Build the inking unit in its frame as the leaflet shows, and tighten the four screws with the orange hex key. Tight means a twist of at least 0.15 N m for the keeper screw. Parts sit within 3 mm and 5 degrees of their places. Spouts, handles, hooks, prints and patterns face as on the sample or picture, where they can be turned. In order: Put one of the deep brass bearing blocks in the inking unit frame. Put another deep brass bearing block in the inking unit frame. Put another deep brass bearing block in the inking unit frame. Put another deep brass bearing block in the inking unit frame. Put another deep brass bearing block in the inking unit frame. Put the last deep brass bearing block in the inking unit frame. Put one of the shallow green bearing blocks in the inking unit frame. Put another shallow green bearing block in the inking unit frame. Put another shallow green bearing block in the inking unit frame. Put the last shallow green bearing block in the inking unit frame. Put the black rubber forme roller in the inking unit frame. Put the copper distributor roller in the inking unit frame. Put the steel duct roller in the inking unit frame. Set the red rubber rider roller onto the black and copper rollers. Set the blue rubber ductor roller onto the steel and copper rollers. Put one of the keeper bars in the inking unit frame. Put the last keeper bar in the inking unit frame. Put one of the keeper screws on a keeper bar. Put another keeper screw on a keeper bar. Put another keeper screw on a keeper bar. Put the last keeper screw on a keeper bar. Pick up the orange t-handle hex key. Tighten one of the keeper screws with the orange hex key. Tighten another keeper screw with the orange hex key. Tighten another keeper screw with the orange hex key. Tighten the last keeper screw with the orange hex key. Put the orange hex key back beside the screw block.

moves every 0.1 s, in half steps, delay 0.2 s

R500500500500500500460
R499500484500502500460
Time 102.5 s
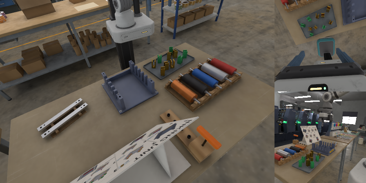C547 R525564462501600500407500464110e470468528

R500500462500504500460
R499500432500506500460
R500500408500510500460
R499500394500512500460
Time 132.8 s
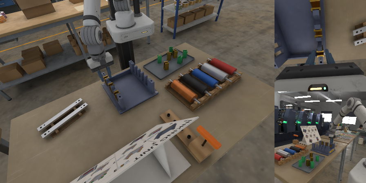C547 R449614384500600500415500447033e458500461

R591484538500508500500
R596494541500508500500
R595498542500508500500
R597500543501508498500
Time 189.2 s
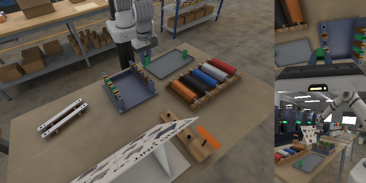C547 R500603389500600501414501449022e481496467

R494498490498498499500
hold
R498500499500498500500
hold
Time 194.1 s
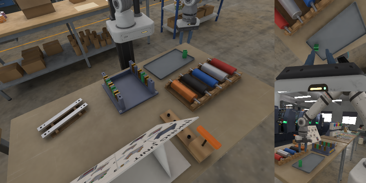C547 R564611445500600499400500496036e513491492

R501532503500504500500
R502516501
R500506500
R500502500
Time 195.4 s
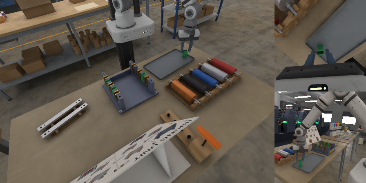C547 R566629447500600500400500503036e521499486

R499512502
hold
R500500500
R500500500500502500464
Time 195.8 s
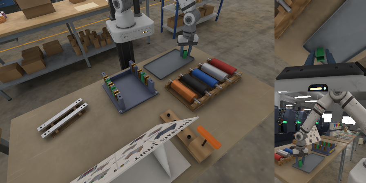C547 R566634447500600500400500503036e522501485

hold
hold
hold
hold
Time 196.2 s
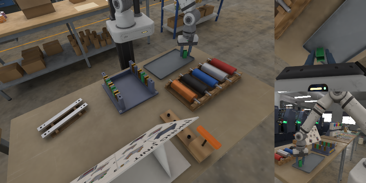C547 R566634447500600500400500504027e522501485

hold
R500496500
R500480500
R500460500
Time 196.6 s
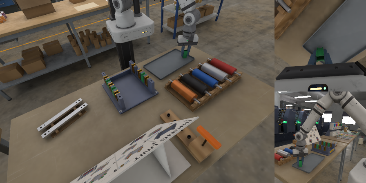C547 R566633447500600500400500504022e522501485

R500442500
R498428499500498500500
R491418495500492500500
R479414489500488500500
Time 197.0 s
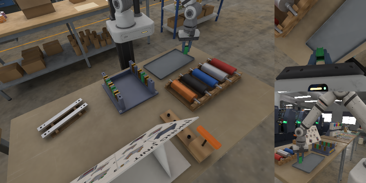C547 R566622447500600500400500503022e517495489

R457424475502484501500
R435442460502482501500
R422464451500482500500
R415480447500482500500
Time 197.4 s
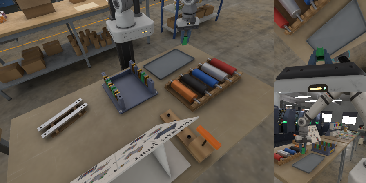C547 R557606442500600500400500491022e507487493

R412492448500482500500
R411498445499484502500
R411500445499484502500
R413502446500482500500
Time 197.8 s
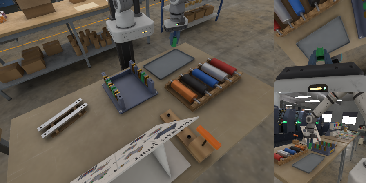C547 R538603430500600500402500478022e497484489

R413500446500482500500
R411500445499482502500
R411500445499482502500
R413500446500482500500
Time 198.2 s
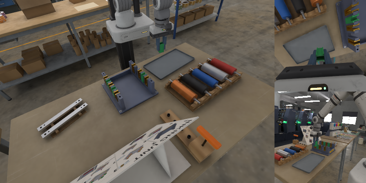C547 R519603418500600500406500465022e488485484

R413498446500482500500
R415498447499484502500
R426500455499486502500
R442500463500488500500
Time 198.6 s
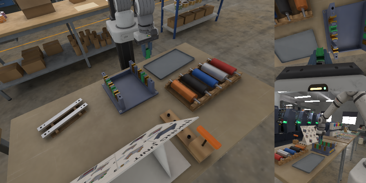C547 R499603406500600500412500453022e480487477

R463500476500492500500
R478500486499496502500
R489498494499498502500
R495498497
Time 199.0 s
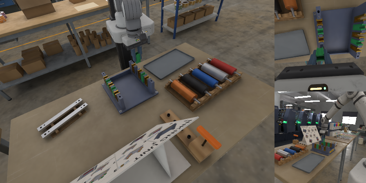C547 R490603400500600500415500447022e476489474

hold
hold
hold
R502516501
R502532501
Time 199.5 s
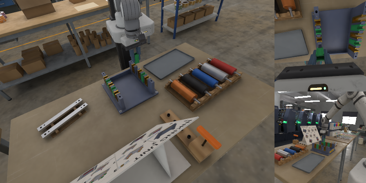C547 R489603400500600500415500447022e476489474

R502534501
R499528502
R499520502
R500516500
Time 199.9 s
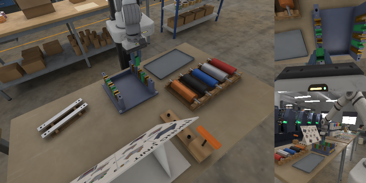C547 R490609400500600500415500447022e477491471

R500518500
R500522500
R500532500
R500540500
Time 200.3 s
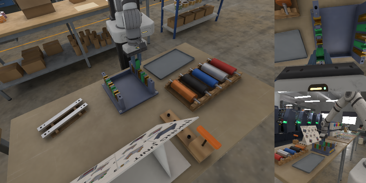C547 R490614400500600500415500447022e477493469

R500542500
R500534500
R500524500
R500516500
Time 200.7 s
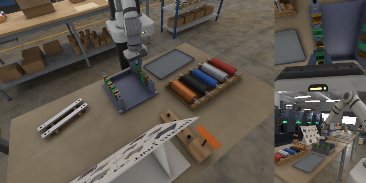C547 R489622400500600500415500447022e478497465

R500508500
hold
hold
R500502500500500500511
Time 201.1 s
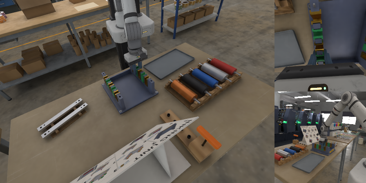C547 R489625400500600500415500447022e478498464

hold
hold
hold
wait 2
R500488500
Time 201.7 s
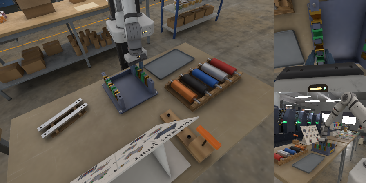C547 R490625400500600500415500447033e478498463

R500468500
R504444500500500500528
R513428497
R536434487
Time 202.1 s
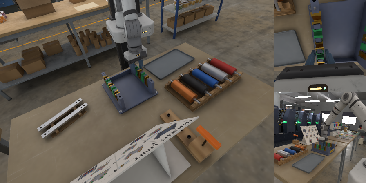C547 R490619400500600500415500447033e478495467

R568452477
R593472469500498500500
R601488467
R602496465
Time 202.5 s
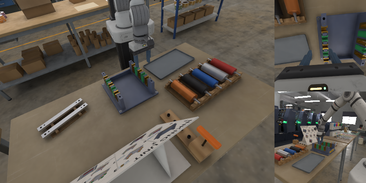C547 R503607396500600500416500446061e483494469

R602498465
R603500466
R603500466
R602502465500498500500
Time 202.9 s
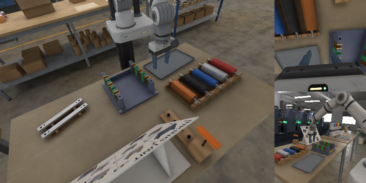C547 R526607388500600500416500446061e494503464

R602502465
R599512466
R596524466
R579538473499498497500
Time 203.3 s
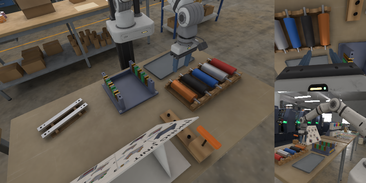C547 R548608380499600501416500445061e506518457

R552546482
R527540491
R511526497498500499500
R504514497
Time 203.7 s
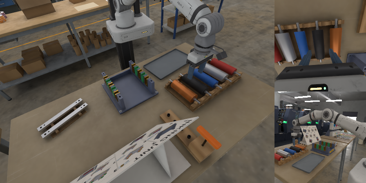C547 R561617376500600501417500445061e514534453

R500506500
R498504499
hold
hold
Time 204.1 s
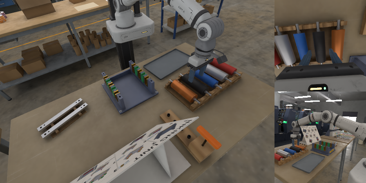C547 R561619376500600500417500445061e514536453

hold
R502516501
R504534500
R504544500
R503542499
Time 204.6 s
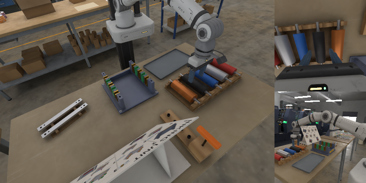C547 R561622376500600500417500445061e515538452

R499536502
R500526500
R500514500
hold
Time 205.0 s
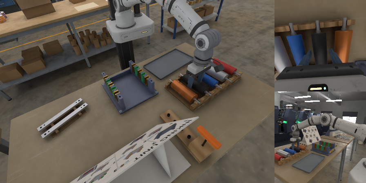C547 R562630376500600500417500445061e516542451

hold
R500498500500500500460
R500500500500500500460
R499500502500500500460
R499498502500500500460
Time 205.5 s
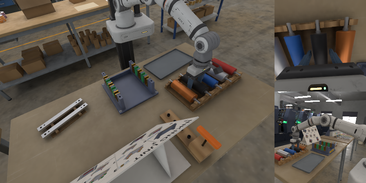C547 R562632376500600500417500445060e516543451

R500498500500500500460
R500498500500500500490
R500490500500500500490
R500474500500500500490
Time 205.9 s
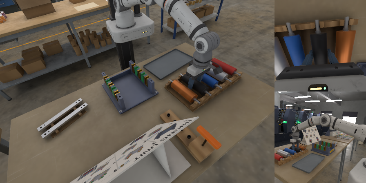C547 R562632376500600500417500445047e516543451

R500454500500498500500
R499442502500494500500
R493430501500486500500
R481416502500474500500
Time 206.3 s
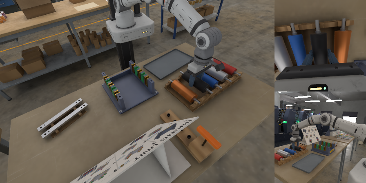C547 R562624376500600500418500443047e515539452

R460412504500466500500
R436424505500464500500
R421446504500464500500
R411466506500462500500
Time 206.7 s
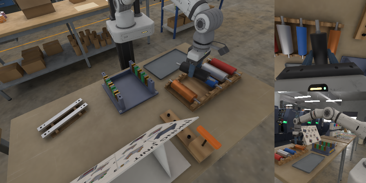C547 R554608376500600500433500426047e509525455

R404482507500462500500
R401490508500464500500
R402494506500464500500
R404496507502464501500
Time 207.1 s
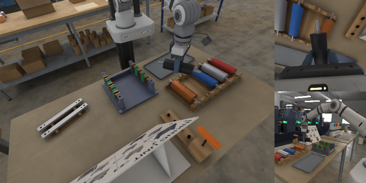C547 R533603377500600500457500410047e498512458

R403496508502464501500
R402496510500464500500
R401496512500464500500
R403496513500462500500
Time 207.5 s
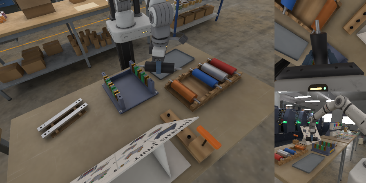C547 R512604379500600500483500401047e487505460

R404496516500462500500
R404496520500464500500
R409496527500464500500
R413496538500464500500
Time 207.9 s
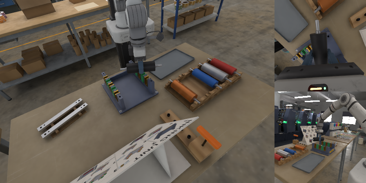C547 R490604382501600500512500401047e477499463

R419504548500464500500
R423516553500464500500
R441530544501466503500
R463540528501472503500
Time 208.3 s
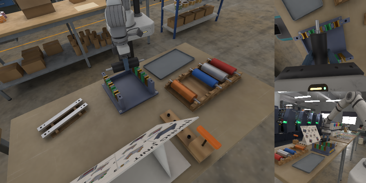C547 R472606392501600500538499408047e468493468

R484538514500482500500
R495524506500490500500
R498510504500494500500
R500502500
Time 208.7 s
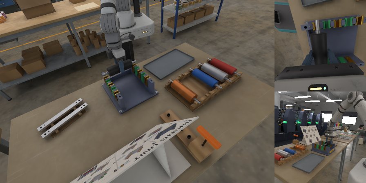C547 R467614396500600500552500414047e466494467

R500500500
hold
hold
hold
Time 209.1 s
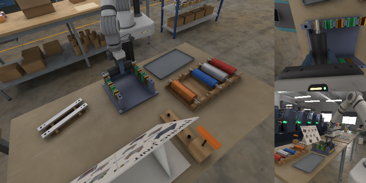C547 R467615396500600500553500415047e466495466

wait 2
R499500502
R501504503
R502506501
R500506500
R500508500
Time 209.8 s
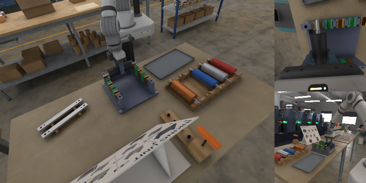C547 R467616396500600500553500415047e466495466

R499508502
R499506502
R500506500
R500508500
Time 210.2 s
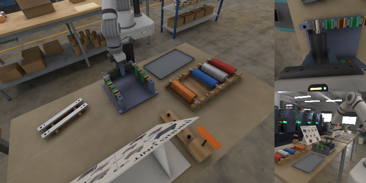C547 R467618396500600500553500415047e466496465

R500508500
R500508500
R500506500
R500506500
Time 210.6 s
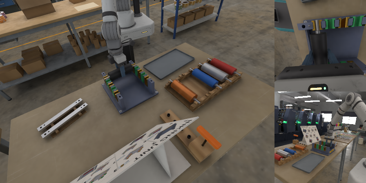C547 R467621396500600500553500415047e466498463

R500508500
R500508500
R500508500
R500508500
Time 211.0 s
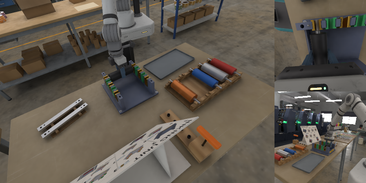C547 R467623396500600500553500415047e466499462

R502508501
R502508501
R500508500
R498506499
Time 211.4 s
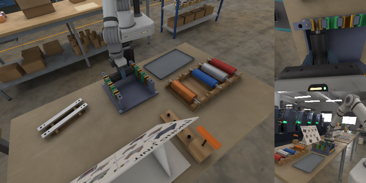C547 R467626396500600500553500415047e466500461

R500506500
hold
hold
hold
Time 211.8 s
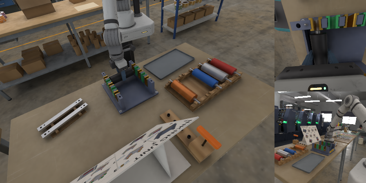C547 R467628396500600500553500415047e466501460

R500500500500500500510
R500500500500500500509
hold
hold
R499496502
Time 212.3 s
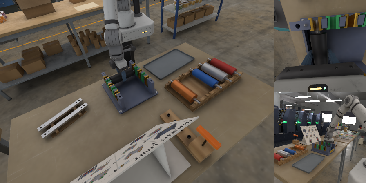C547 R467628396500600500553500415056e466501460

R499480502
R502460501500502500505
R505442498500510500500
R513436496500520500500
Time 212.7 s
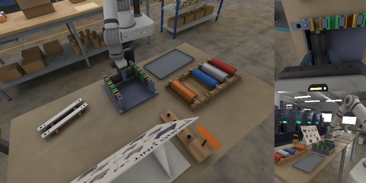C547 R467625396500600500553500415056e466499462

R533446488500528500500
R553462480500534500500
R566480473500536500500
R568492472500536500500
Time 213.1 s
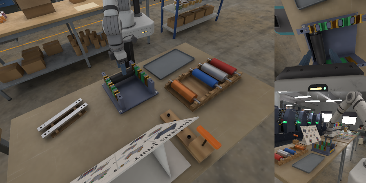C547 R472613394500600500538500408061e469495466

R570498473500536500500
R570500473500536500500
R570500473500534500500
R570500473500534500500
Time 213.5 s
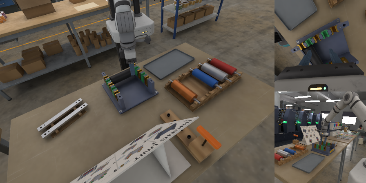C547 R487611388500600500511500401061e477499463

R570500473498536499500
R570500473498536499500
R569498471500536500500
R570500473501536498500
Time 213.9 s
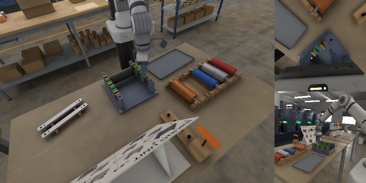C547 R503611382500600500484500401061e485505459

R570500473500536500500
R570500473500536500500
R571500471498534499500
R571500471498534499500
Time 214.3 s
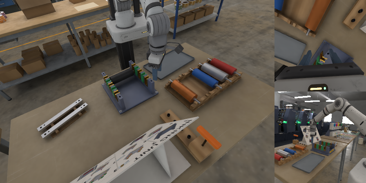C547 R519611376499600500458500409061e493513455

R570498473498536499500
R570502473500536500500
R566510473500536500500
R562520476498534499500
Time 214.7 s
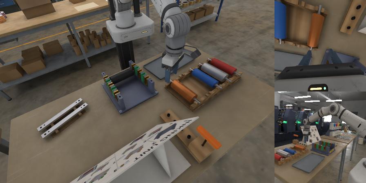C547 R534611370500600500435500424061e501525451

R545528483498528499500
R525532491500520500500
R509524496500512500500
R503514499500506500500
